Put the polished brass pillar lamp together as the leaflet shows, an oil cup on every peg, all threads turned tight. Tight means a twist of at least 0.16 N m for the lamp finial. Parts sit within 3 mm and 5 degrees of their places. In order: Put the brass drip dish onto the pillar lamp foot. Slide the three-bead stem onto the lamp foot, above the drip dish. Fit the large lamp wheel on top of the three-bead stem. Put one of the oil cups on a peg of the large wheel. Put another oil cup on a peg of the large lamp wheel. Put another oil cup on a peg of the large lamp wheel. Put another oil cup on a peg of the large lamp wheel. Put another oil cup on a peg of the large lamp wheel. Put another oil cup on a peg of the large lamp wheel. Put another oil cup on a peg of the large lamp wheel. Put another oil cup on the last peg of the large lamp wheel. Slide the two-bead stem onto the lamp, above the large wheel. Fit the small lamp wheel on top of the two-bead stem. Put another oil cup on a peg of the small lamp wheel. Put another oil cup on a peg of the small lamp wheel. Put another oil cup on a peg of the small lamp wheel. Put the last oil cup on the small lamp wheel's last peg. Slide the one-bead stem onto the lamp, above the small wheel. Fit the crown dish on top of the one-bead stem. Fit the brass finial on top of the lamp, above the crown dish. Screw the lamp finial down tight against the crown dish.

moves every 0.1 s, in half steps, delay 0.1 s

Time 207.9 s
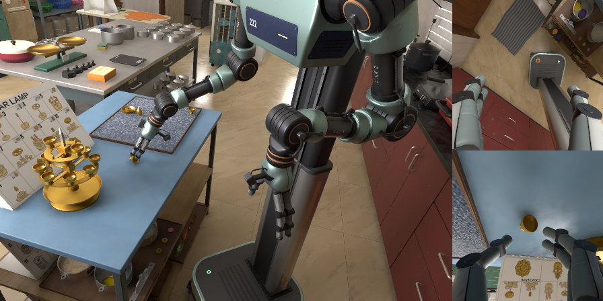C534 R428672500447585505493501400048t500466645i512532647m488531647e524587527 L537628384500600500457500590126t500575645i512426647m488426647e608576420

R504500496501542516500
R504498496503542516500
R504496496503536514500
R504496496503528510500
R502498498500516506500
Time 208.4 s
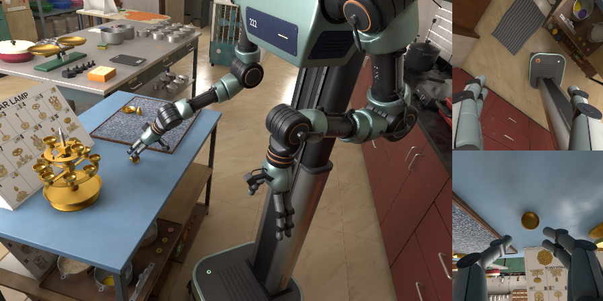C534 R429671499442578523463500407048t500466645i512532647m488531647e526589516 L537628384500600500457500590126t500575645i512426647m488426647e608576420

R502500500
hold
hold
R498506500500514500500
R494512498500528498500
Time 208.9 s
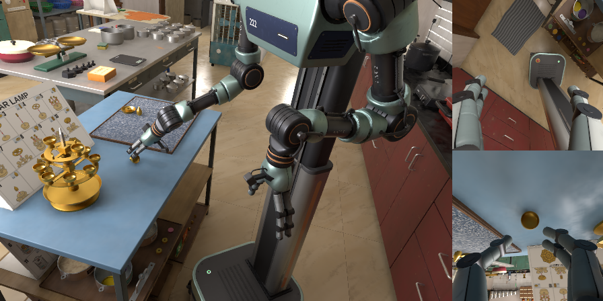C534 R429672499443578527457499410048t500466645i512532647m488531647e525589514 L537628385500600500457500590126t500575645i512426647m488426647e608576420

R492514495502532498500
R492516497502530500500
R494518498500520500500
R500518500500510500500
R502518500500504500500
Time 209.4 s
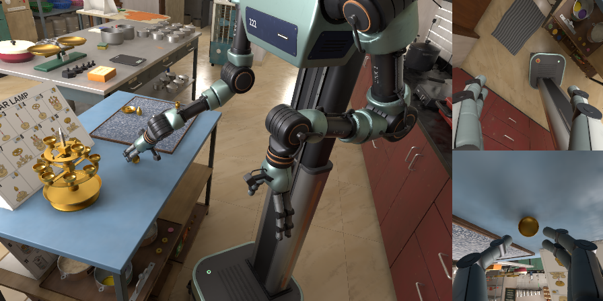C534 R427677499451578539438500421048t500466645i512532647m488531647e517591506 L537628384500600500457500590126t500575645i512426647m488426647e608576420

R502518500
R500516500
R500514500
hold
R502502502
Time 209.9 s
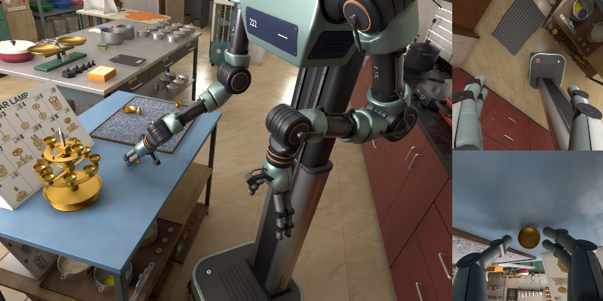C534 R427681499451578539438500422048t500466645i512532647m488531647e514591505 L537628384500600500457500590126t500575645i512426647m488426647e608576420

hold
hold
Rt500504500i500496500m500496500
Ri500495500m500495500
Rt500505500i500495500m500495500
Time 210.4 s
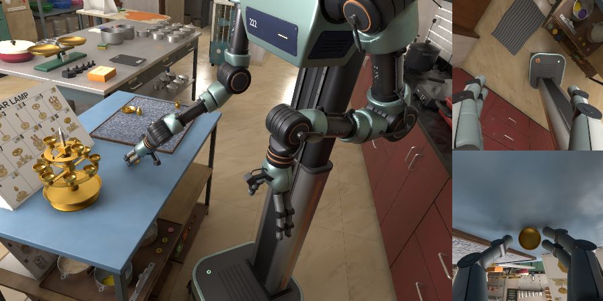C534 R427681499451578539438500422043t500469645i512530647m488529647e515591505 L537628384500600500457500590126t500575645i512426647m488426647e608576420

Rt500504500i500495500m500495500
Rt500504500i500495500m500495500
Rt500504500i500495500m500495500
Rt500504500i500495500m500495500
Rt500504500i500495500m500495500
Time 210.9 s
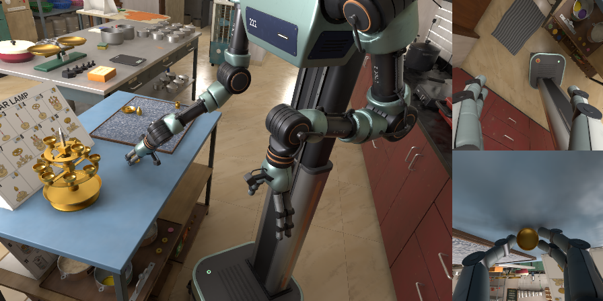C534 R427681499451578539438500422030t500475645i512523647m488522647e515591505 L537628384500600500457500590126t500575645i512426647m488426647e608576420

Rt500499500i500500499m500495500
Rt500502499i500498499m500499499
Rt500506498i500496499m500497499
Rt500509498i500495499m500497499
Rt500506499i500496499
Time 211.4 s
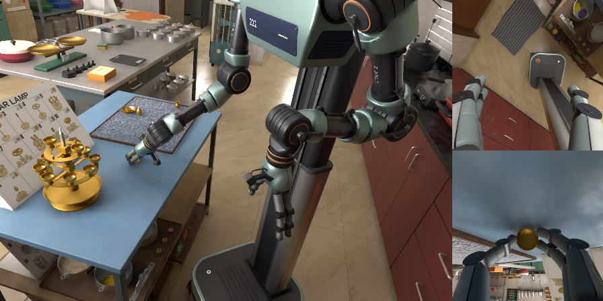C534 R427682499451578539438500422028t500476645i512522646m488520647e515591505 L537628384500600500457500590126t500575645i512426647m488426647e608576420

Rt500506499i500495499m500496499
hold
hold
R500472498t500506498i500494498m500495498
R496442496498502498500
R487430485491512491500
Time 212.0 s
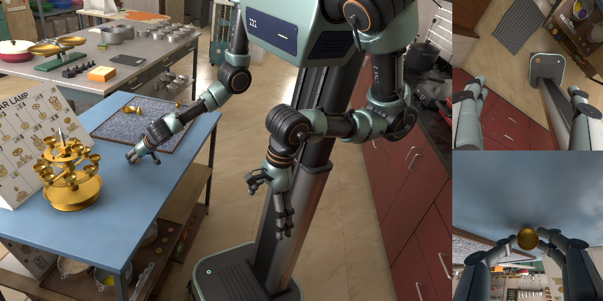C534 R427677499451578539438500422028t500476645i512522646m488520646e517591506 L537628384500600500457500590126t500575645i512426647m488426647e608576420

R474426472485524481500t500508498
R459426457474536474500i500494499m500495499
R452430449468542470500
R450430447464544472500
R450428447460546475500i500493498m500494498
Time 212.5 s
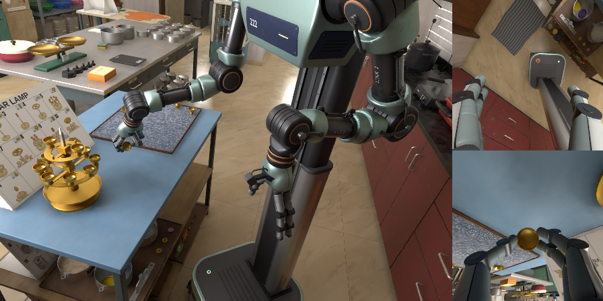C534 R419659488479593530418500442028t500476645i512522647m488520646e499589504 L537628384500600500457500590126t500575645i512426647m488426647e608576420

R454428449458546477500
R455428451457544481500
R455428451455546487500
R452426449451548489500
R452424445447550494500
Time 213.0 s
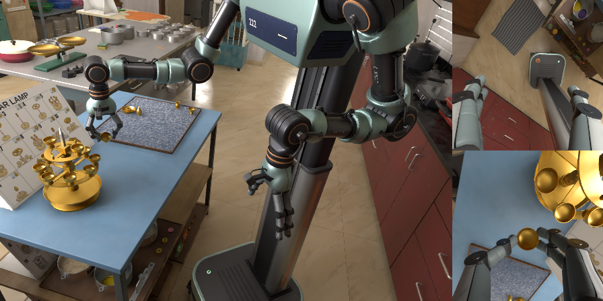C534 R406640473501600494402500481027t500476645i512522646m488520646e478581507 L537628384500600500457500590126t500575645i512426647m488426647e608576420

R450420441446552500500
R458432449450548503500
R467450458458540505500
R480492473474526504500
R491526485488512503500
